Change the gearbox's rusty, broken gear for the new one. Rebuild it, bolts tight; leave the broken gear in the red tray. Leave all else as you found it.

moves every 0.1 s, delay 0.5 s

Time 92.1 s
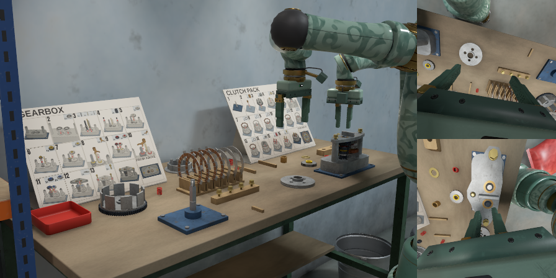C513 R611573646500600501575500434024e669511690 L559562594500600500427500432110e544493524

R506499505500554499500
R505499504500548499500
R504499503500539500500
R502500502500522500500
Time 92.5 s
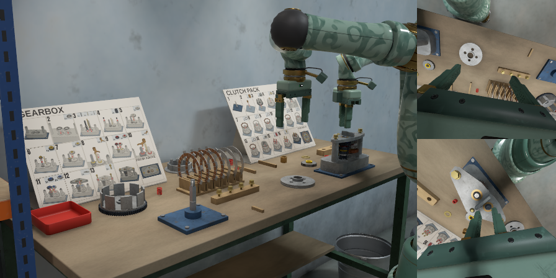C513 R613573648500600501503501400024e670505691 L559562594500600500427500432110e544493524

R501500501500508500500
hold
hold
R500507500500499500500
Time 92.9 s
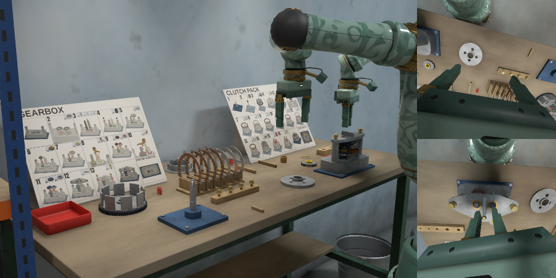C513 R615573650500600500435500424024e672499692 L560562594500600500427500432110e544493524

R500514500
R500516500
R500513500
R501507499
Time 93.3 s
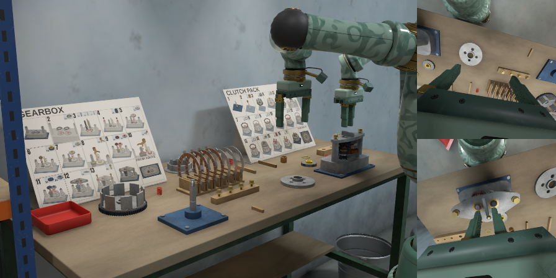C513 R616573650500600500425500434024e672498692 L559562594500600500427500432110e544493524

hold
hold
R500500500500500500476
hold
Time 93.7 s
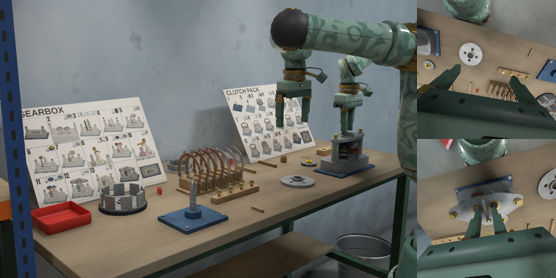C513 R616578651500600500426500433024e671503692 L559562594500600500427500432110e544493524

hold
hold
hold
hold
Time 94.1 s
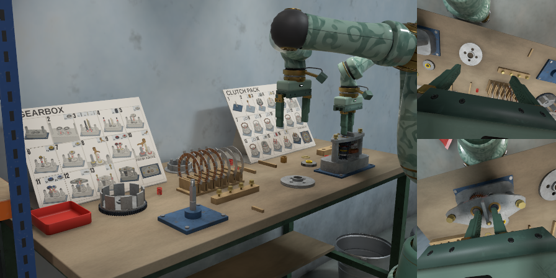C513 R616579650500600500426500433022e671503692 L560562594500600500427500432110e544493524

R500493500
R500487500
R500483500
R500483500
R500481502500499500500
R501479506500498500500
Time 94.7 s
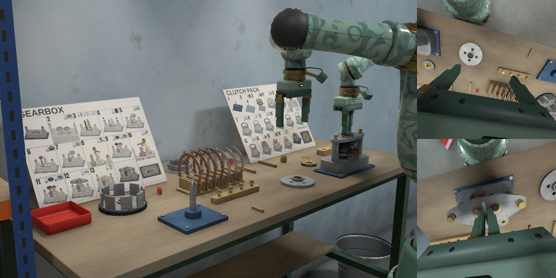C513 R616579651500600500426500433008e671502692 L560562594500600500427500432110e544493524

R503484521500494500500
R506491535500490500500
R507497545500488500500
R507499548500487500500
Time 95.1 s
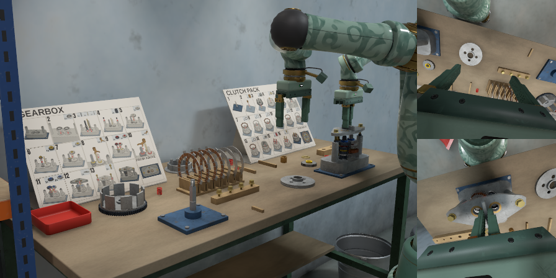C513 R616571651500600500426500432008e672498692 L559562594500600500427500432110e544493524

R507499548501486500500
R507499548501486501500
R507499548501487500500
R508500549500487500500
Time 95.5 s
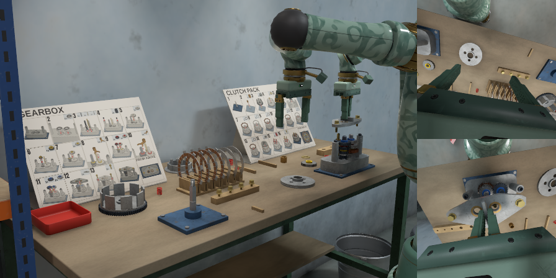C513 R618567667500600500437500422008e681497696 L560562594500600500427500432110e544493524

R507499548500486500500
R507500548501486500500
R507504547501487500500
R507512544501488500500
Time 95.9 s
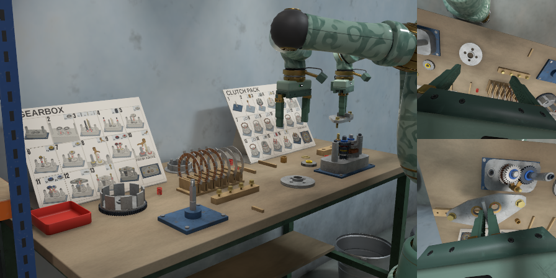C513 R620567687500600500455500411008e690501699 L560562594500600500427500432110e544493524

R505521536501490501500
R504528526501492501500
R502534514501495500500
R501537506
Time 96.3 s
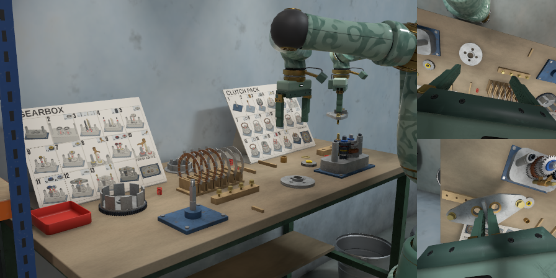C513 R623568705500600499471500404008e694505700 L560562594500600500427500432110e544493524

R500538501
R500537499
R499532498
R499525498
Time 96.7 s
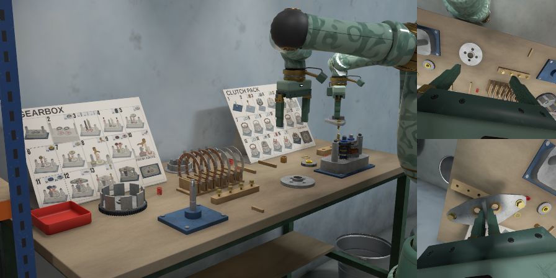C513 R625580718500600500483500401008e694513699 L560562594500600500427500432110e544493524

R499518498
R500513498
R500506498
hold
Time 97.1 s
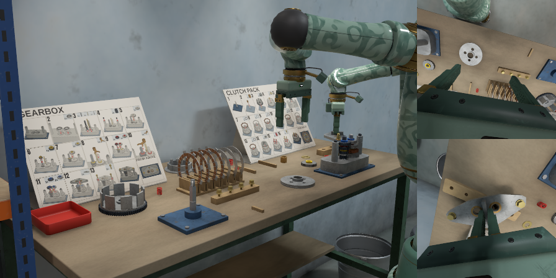C513 R625597719500600500483500401008e691521697 L560562594500600500427500432110e544493524

hold
R500503499500500500516
hold
hold
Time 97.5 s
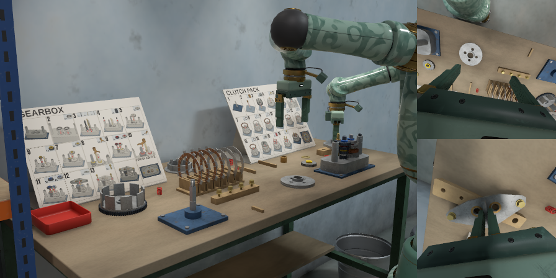C513 R624601718500600500483500401008e690525696 L560562594500600500427500432110e544493524

hold
R501497499
R500486500
R500474500
R499461497500498500500
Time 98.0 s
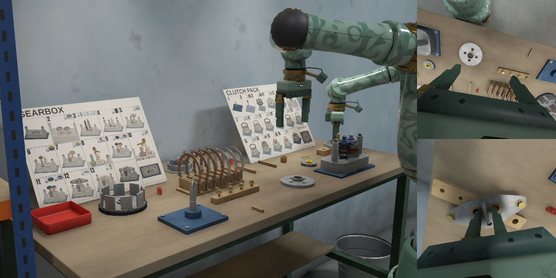C513 R624602718500600500483500401024e690525696 L559562594500600500427500432110e544493524

R499453492500496500500
R497453482500492500500
R495458471499487500533
R493469459499482500500
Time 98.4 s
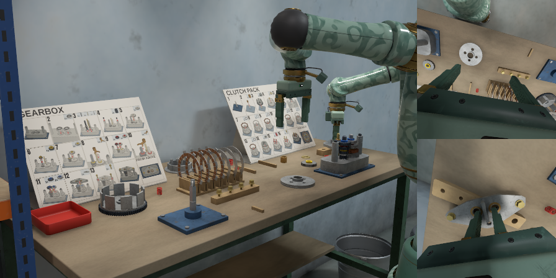C513 R624599718500600501483501401024e691522697 L560562594500600500427500432110e544493524

R491480450499478500500
R490490445499475499500
R490495444499474499500
R491498443500475500500
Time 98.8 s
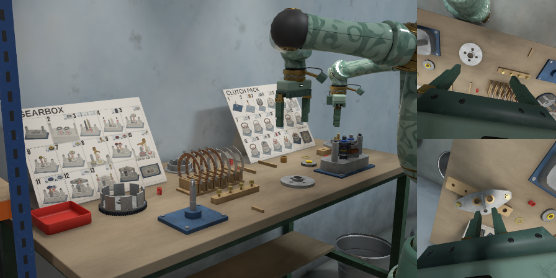C513 R623578711499600501495501400038e695513699 L560562594500600500427500432110e544493524

R491499443499475500500
R491499443499475500500
R491499444499475500500
R491499445499475500500
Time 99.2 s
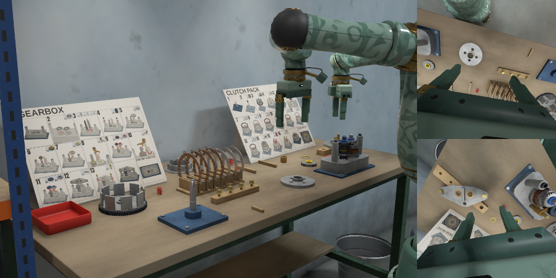C513 R620573692500600500524500403057e691511699 L560562594500600500427500432110e544493524

R491499448499477500500
R493499458499482500500
R496499471500487500500
R498500485500493501500
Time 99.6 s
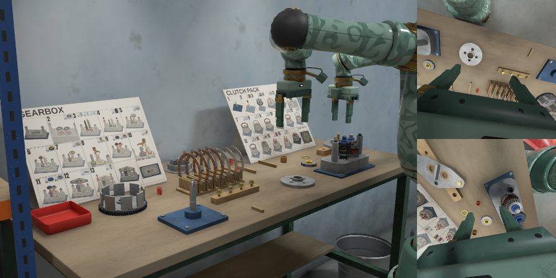C513 R616573668500600501558501419057e681511696 L560562594500600500427500432110e544493524

hold
hold
hold
R501509500
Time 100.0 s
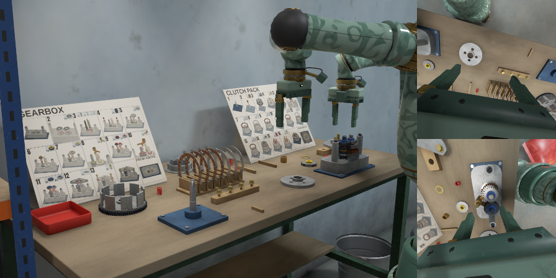C513 R613573647501600501581500441057e670512691 L559562594500600500427500432110e544493524

R501519499
R501526499
R500526499
R501522499500500500500
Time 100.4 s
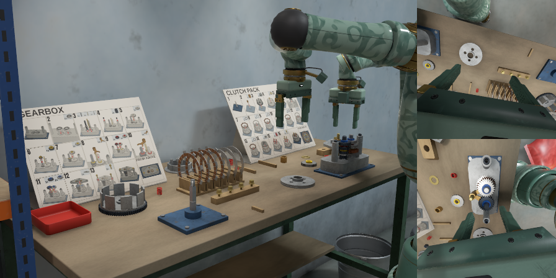C513 R613573646500600500582500443057e670513690 L560562594500600500427500432110e544493524

R501515500
R500507500
hold
hold
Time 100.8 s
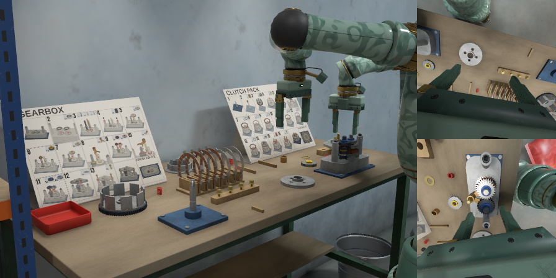C513 R613581646500600500582500443057e670519689 L560562594500600500427500432110e544493524

R500500500500500500460
R501500500500500500460
R501500499500500500460
R501499499500500500490
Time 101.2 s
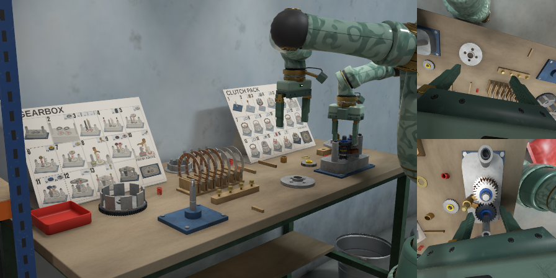C513 R613587646500600500582500443057e670522689 L560562594500600500427500432110e544493524

R500499500500500500490
R500500500500500500490
hold
hold
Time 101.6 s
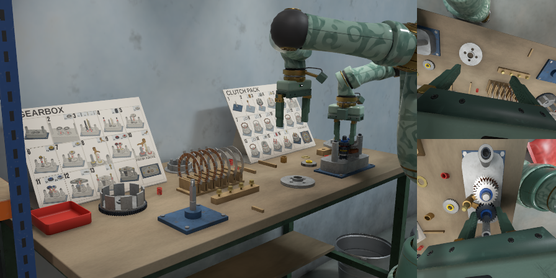C513 R613587646500600500582500443042e671522689 L559562594500600500427500432110e544493524

hold
hold
R501487500
R502475500
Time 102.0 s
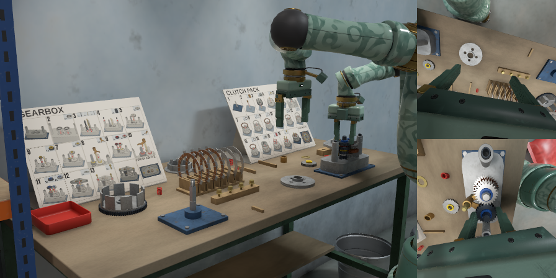C513 R613587646500600500582500443042e670522689 L560562594500600500427500432110e544493524

R507469504500501500500
R516470510500502500500
R530480520500504500500
R543493528500506499500
R549499531500506499500
R550500531500506499500
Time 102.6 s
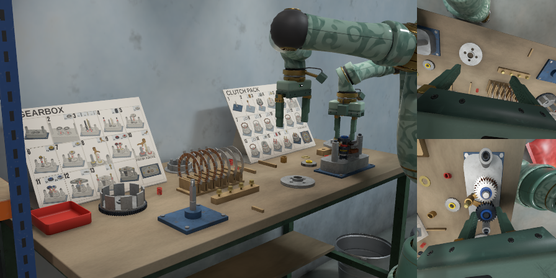C513 R614579646500600500582500442042e671516690 L559562594500600500427500432110e544493524

R550500531500507499500
R551500531500507499500
R550502531500507499500
R549506531501506499500
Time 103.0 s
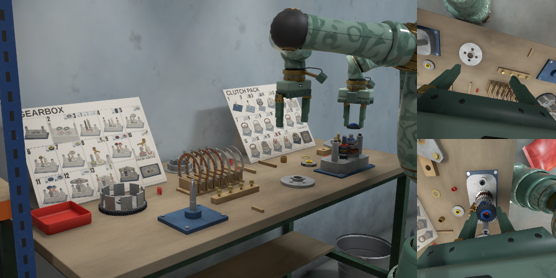C513 R627574655499600500578501437042e689512698 L559562594500600500427500432110e544493524

R546516529501506499500
R541526525500505499500
R531538519500504499500
R520546512501503500500
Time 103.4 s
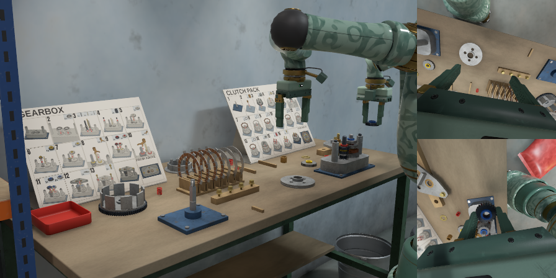C513 R648574668499600500572500430042e716510700 L559562594500600500427500432110e544493524

R510549505
R504548501
R501539499500500500500
R500529499
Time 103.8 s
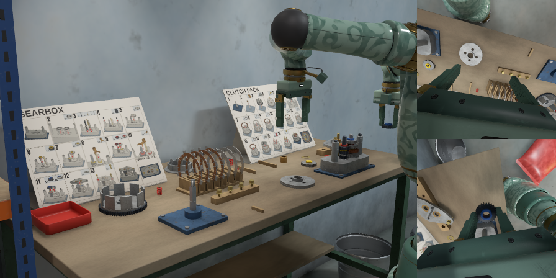C513 R667585681500600499565499424042e736513695 L560562594500600500427500432110e544493524

R500519499
R501513499
R500507500
R500502500
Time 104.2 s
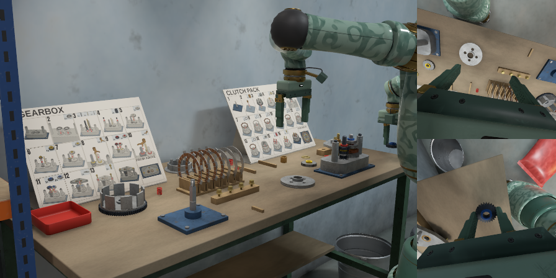C513 R669603683500600500564500423042e735521694 L560562594500600500427500432110e544493524

hold
hold
R500500500500500500515
hold
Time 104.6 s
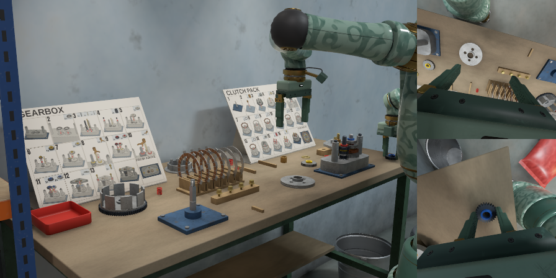C513 R669611682500600500564500423042e734524694 L560562594500600500427500432110e544493524

hold
hold
R501497499
R501485500
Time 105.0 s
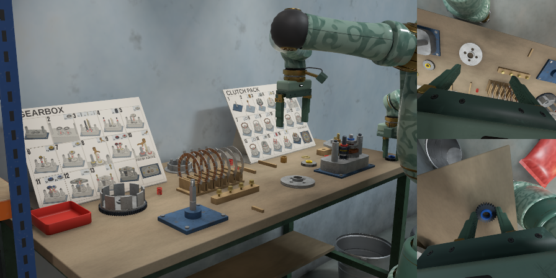C513 R669611683500600500564500423056e734524694 L560562594500600500427500432110e544493524

R500471500
R499458500
R498450499
R493447496
R486449492500501500500
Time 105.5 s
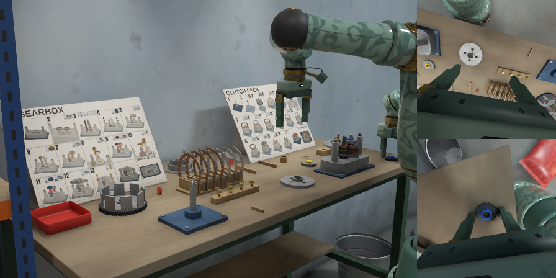C513 R670610682500600500564500423057e735523694 L560562594500600500427500432110e544493524

R475456485500502499500
R464465479500503499496e456489515
R455479474499504500500e443491515
R451490471499504500500e436495511
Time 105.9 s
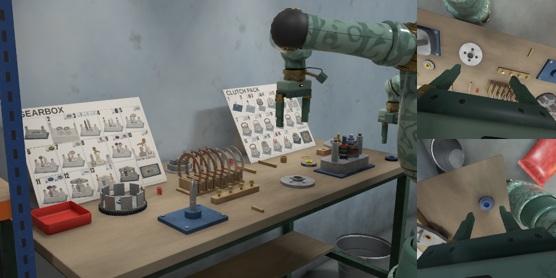C513 R668589682499600500564500423057e738515694 L560562594500600500427500432110e544493524

R449495469499504500500e433499505
R449497468500504500500
R450499468500504501500
R452500470499504501500
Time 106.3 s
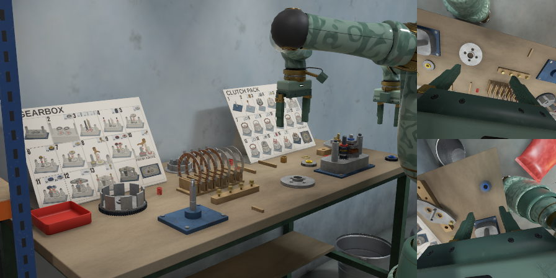C513 R654574674500600501561501421053e722510699 L560562594500600500427500432110e544493524

R461499477499503501500
R472499483500502501500
R486499491500501501500
R496500497
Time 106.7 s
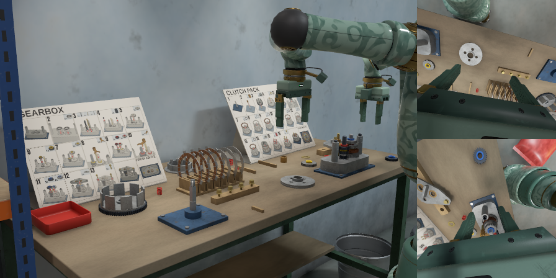C513 R633573660501600501556500417053e693510699 L560562594500600500427500432110e544493524

hold
hold
R500509500
R500519500
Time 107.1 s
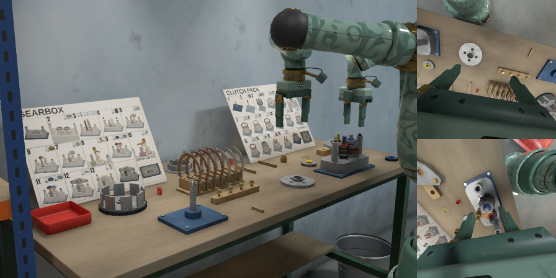C513 R621573653501600501553500415053e679509695 L559562594500600500427500432110e544493524

R501526500
R501527500
R501522500
R501515499
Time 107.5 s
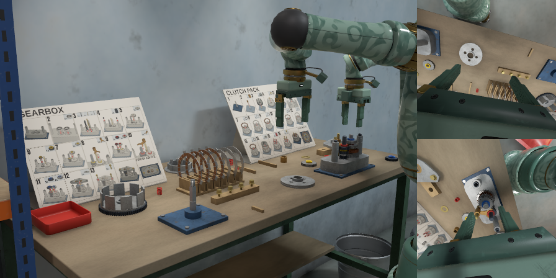C513 R621573653500600500553500415053e679511695 L560562594500600500427500432110e544493524

R501507499
hold
R500500500
R500500500500500500460
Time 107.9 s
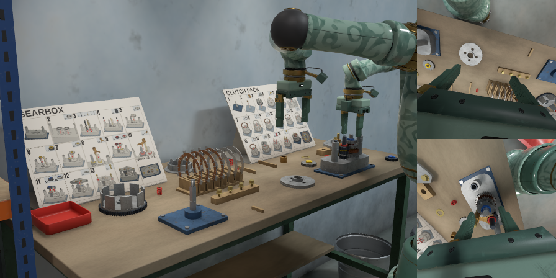C513 R621585653500600500553500415053e679518694 L560562594500600500427500432110e544493524

R500500500500500500460
R501499499500500500462
R501499499
hold
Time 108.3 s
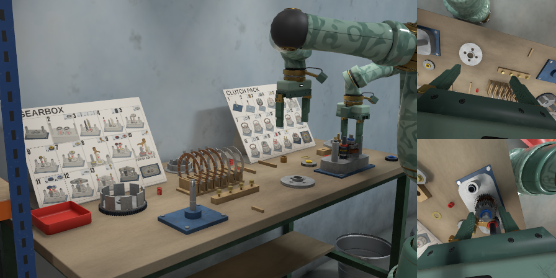C513 R621587653500600500553500415053e679519694 L560562594500600500427500432110e544493524

hold
hold
hold
hold
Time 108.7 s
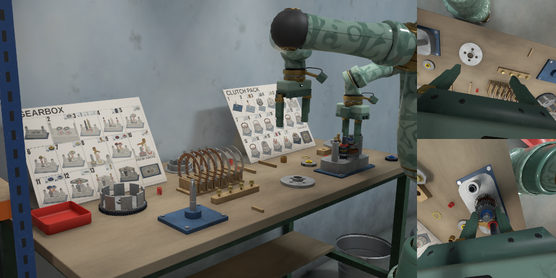C513 R621587653500600500553500415038e679519694 L559562594500600500427500432110e544493524

hold
R501486499
R502474501
R508468506
R516470514e521483510
R529481526
R540494535
